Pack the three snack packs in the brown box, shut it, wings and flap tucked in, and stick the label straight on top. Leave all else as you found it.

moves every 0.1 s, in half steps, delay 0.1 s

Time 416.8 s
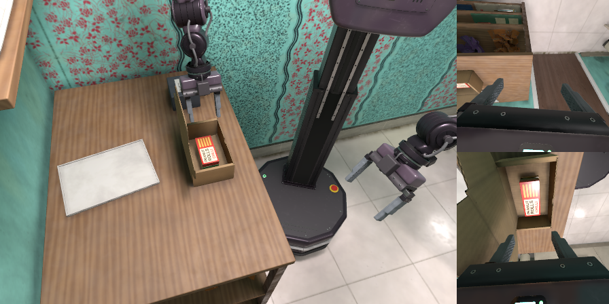C553 R485668412511593464596500527069e472533464 L584663342451583472527484405110e671629414

L522512503498500496500e500504517
L513504502e499502509
L506500502499500497500
hold
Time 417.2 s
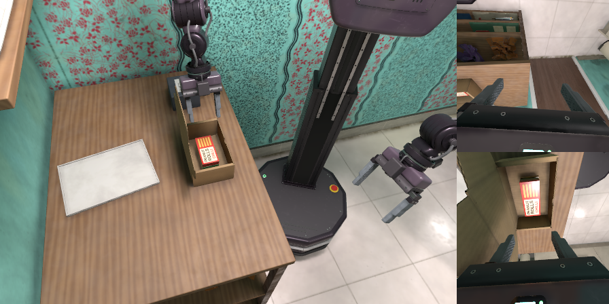C553 R485668412511593464596499527069e472533464 L588665342453583471527482405110e672630417

hold
hold
hold
L503498502
L505498503
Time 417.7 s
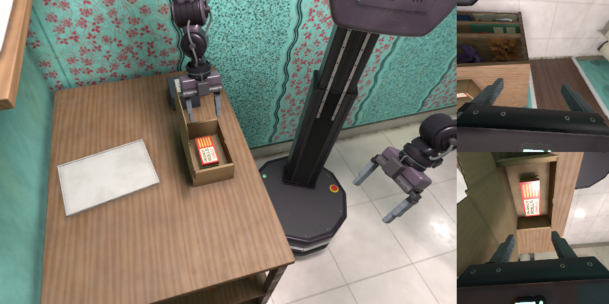C553 R485668412511593464596499527069e472533464 L588665342454584471527481405110e671630417

L505498503
hold
hold
R507484525
R513468548
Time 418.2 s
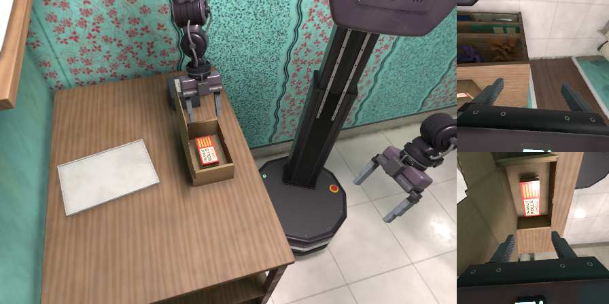C553 R485668412511593464596500527069e472531465 L589665342454584471527481405110e671629417

R513464558
R514468554
R510480531
R505492511
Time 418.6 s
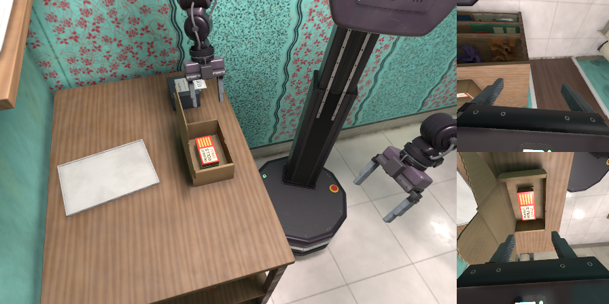C553 R488661423510593464596500527069e476523465 L589665342454584471527481405110e671629417

hold
R500500500
hold
B501501495
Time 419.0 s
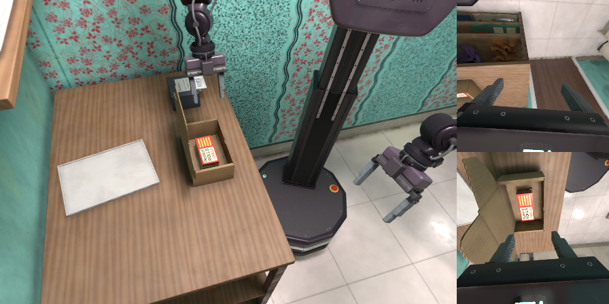C553 R488661424511593464596499527069e477522465 L588665342454584471527481405110e671629417

B502503487
B503505478
B505508470
B507510461
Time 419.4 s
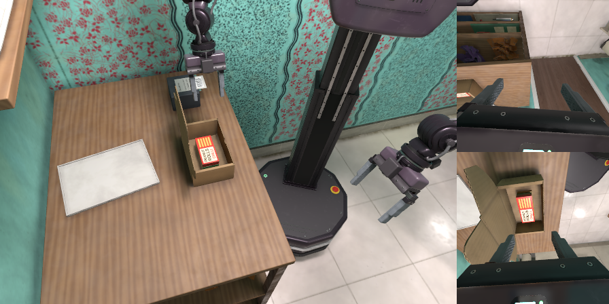C553 R488661427509593464597499524069e478522468 L585665342453584472523481404110e671629413

B508511454
B509512447
B511514440
B512515434
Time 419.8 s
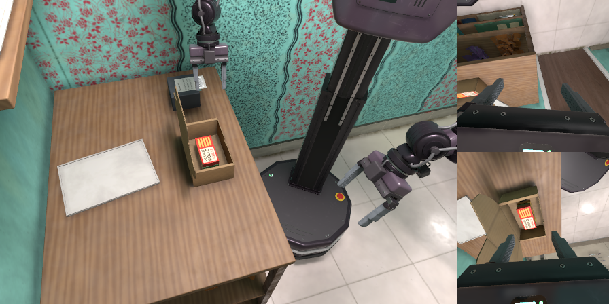C553 R489661438504593463600500510069e485522480 L574665340450584479510481402110e668629399

B512516430
B513517427
L503498502 B514518423
B514519421
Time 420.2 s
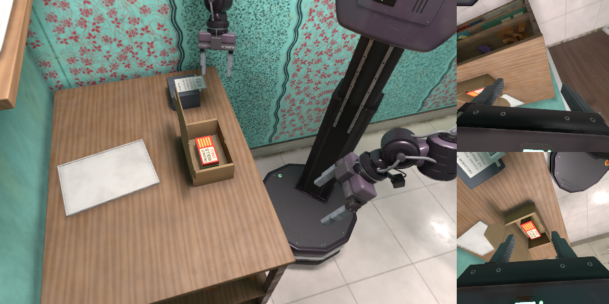C553 R493661456496593463599499488069e499522497 L555665341447584490488481402110e660629379

B514519421
B514518421
B514518422
B513517424
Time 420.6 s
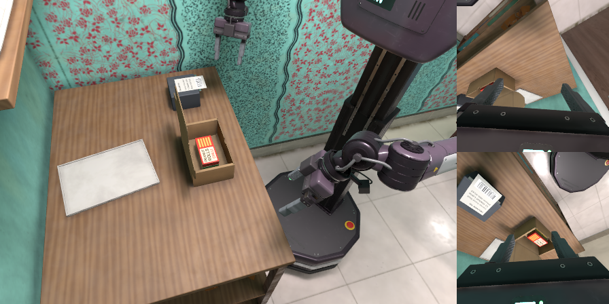C553 R504661473487593465593500464069e519522513 L535665347446584504465481408110e646630358

B513516428
B512516432
B511515437
B510513443
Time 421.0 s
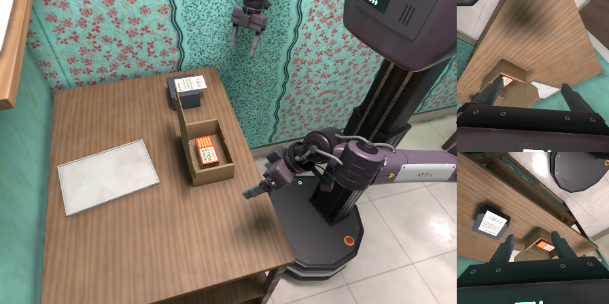C553 R517661489479593469582499442069e544522523 L517665359449584517443481420110e625630340

B509512450
B507511457
B505508465
B504506474
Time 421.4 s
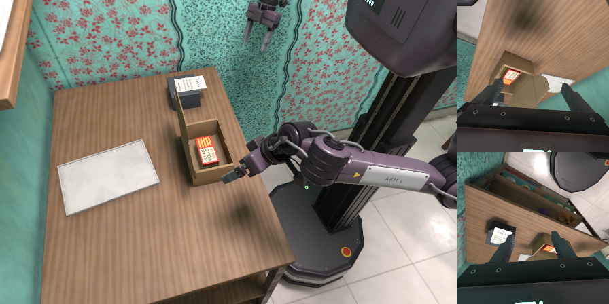C553 R527661495475593473572500431069e558522526 L508665367452584525432482429110e613630333

B503504483
B502502491
hold
hold
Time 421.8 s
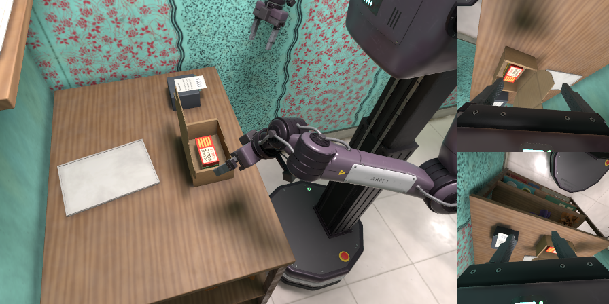C553 R531661498473593474569500428069e561522526 L505665370453584527429481432110e610630332

hold
R499498494499498502500 L501498498500502500489
R470502477497484505500 L487500498497512501500
R439506455494470508500 L470504498496524499477
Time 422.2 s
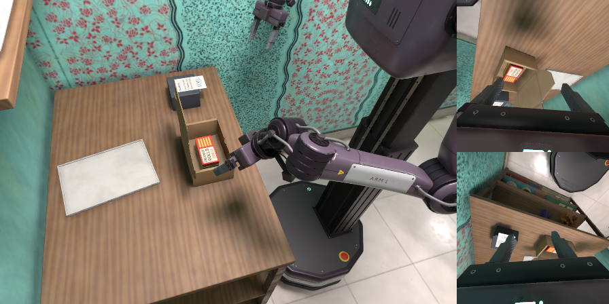C553 R529661497473592473571500429069e561524527 L505665370453584527427481434110e607629331

R424508448496466509500 L461508500496530499500
R424508448496466509503 L458508500494530501479
R427506447493464510500 L462506498494530501500
R430506447493464510500 L465502498494530501489
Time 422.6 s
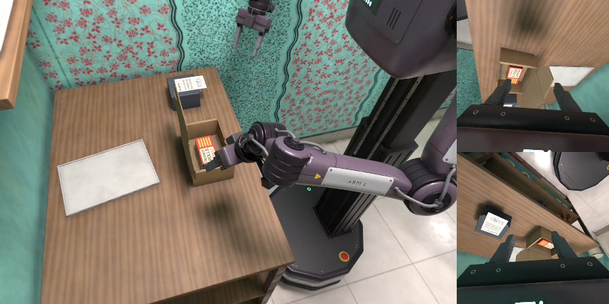C553 R512663485476589462587502450069e558534531 L495667371460585533415479452075e593627330

R432506448493464510500 L467502499496530499500
R432506448493466510494 L470502498496528499500
R429506448495466511500 L482502497497516501500
R429506448495464511493
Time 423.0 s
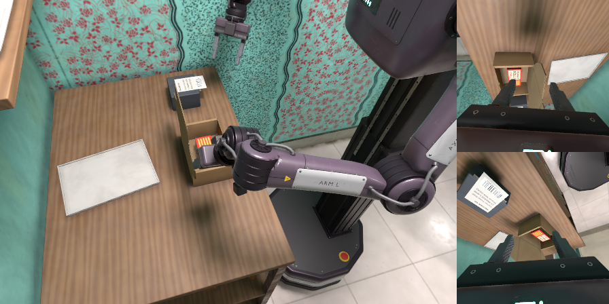C553 R498665475480586452596507472072e555547533 L488668371467587538407478471064e583623329

R432506448493464510500
R432506448493466510496
R430506449495466511500 L503498499500500500500
R430506447495464511500 L501498498
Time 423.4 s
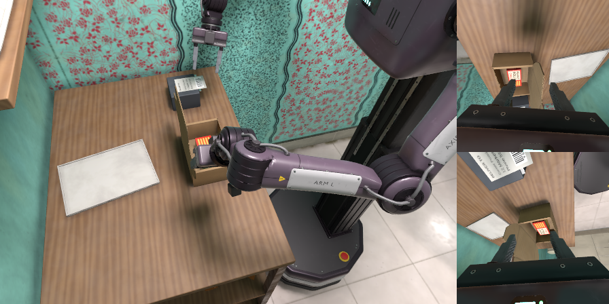C553 R481667464488582443599514499065e550572531 L488668371468587538406477473064e582623328

R430508447493464510500
R438508450494468508500
R466502469498480506503
R492498490
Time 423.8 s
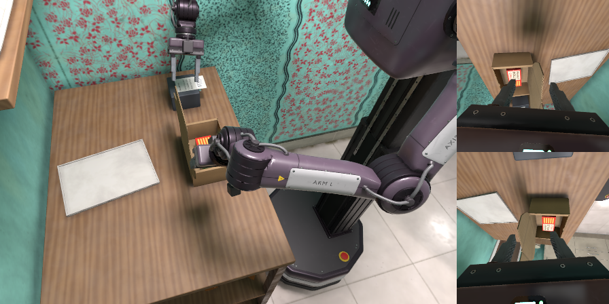C553 R465669453498578437595521524065e535589516 L487668370468587538406478473064e582623328

hold
hold
R503498502500500500496
R500500500500500500500
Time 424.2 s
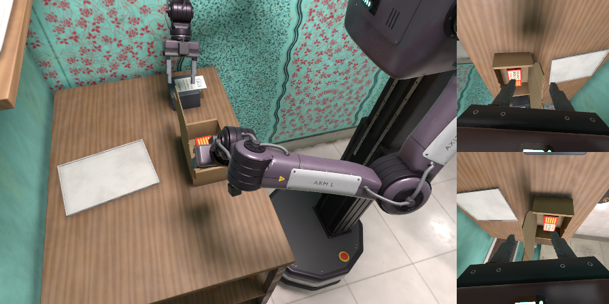C553 R464669452499578437594522527068e533589514 L488668371468587538406477473064e582623328

hold
hold
R506496499
hold
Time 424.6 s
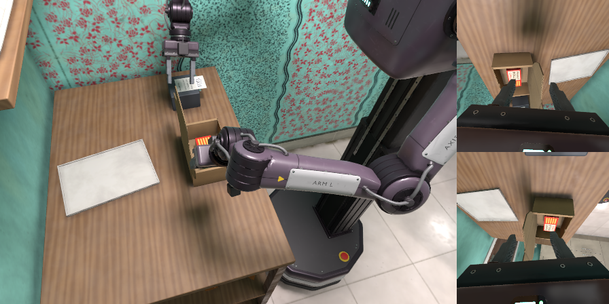C553 R464669452500578437594522527064e533589514 L487668370468587538406478473064e582623328

R505500496 L503500499
R503516485 L498512503
R504532473500502500500 L492524509500502500500
R504538466 L490530510
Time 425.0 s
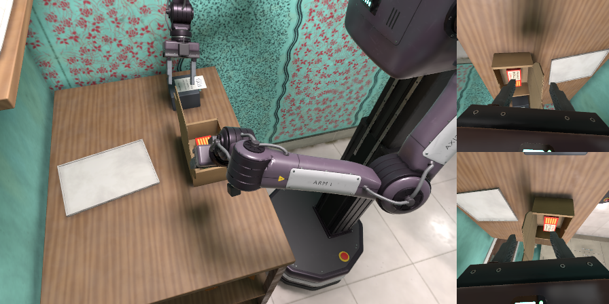C553 R464671450499578437594522527064e532592512 L487670371468587538406478473064e581623329

R503534471 L492530512
R505518482 L492528512
R505504493 L495522511
L498512506
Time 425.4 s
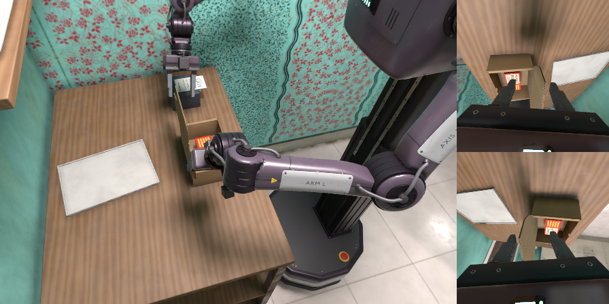C553 R464678445499578437594522526064e531594509 L484676374469587538406478474064e580623330

hold
hold
R501496498500500500460 L503498499500500500460
R501496498500500500460 L503498499500500500460
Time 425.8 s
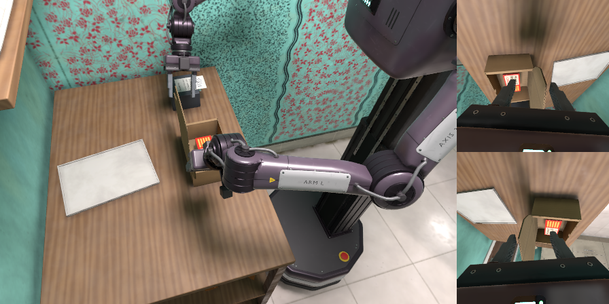C553 R464678445499578437594522526064e532594509 L484678375469587538406478474064e580623331

R504498498500500500460 L503498499500500500460
hold
R503498499502500501460 L504498498501500503460
R503498499502500501460 L504498498501500503460
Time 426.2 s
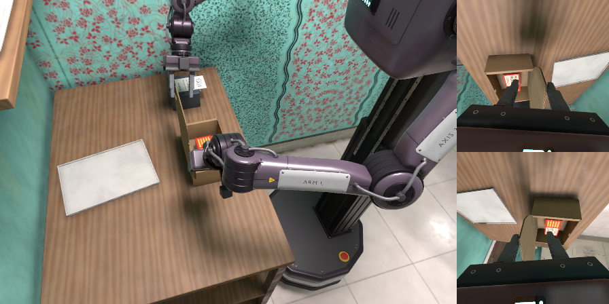C553 R464678445499578437594522526044e531594509 L484678375469587538406478474046e580623331

R506498499500500500470 L504500498500500500469
hold
R503498499 L503498499
hold
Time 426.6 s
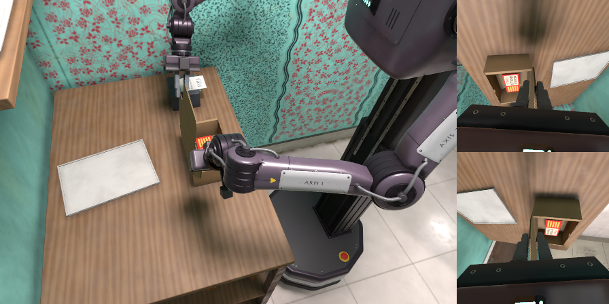C553 R464678445499578437594522526009e531594509 L484678375468587538406477474006e580623331

hold
hold
R508500498497512501500 L507500500502488501500
R514500500494524501500 L512500504506478502500
